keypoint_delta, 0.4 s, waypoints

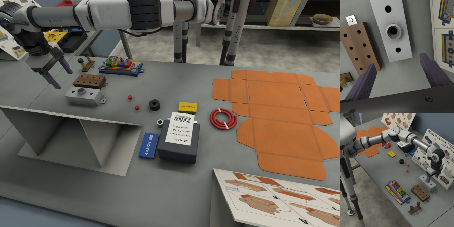R -450 404 487, 1 100 1, -21 1 -98, 74. Base. Camera 524, -6 81 59, 100 7 0

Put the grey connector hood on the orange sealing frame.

R499511500498500498501499498 B500500500
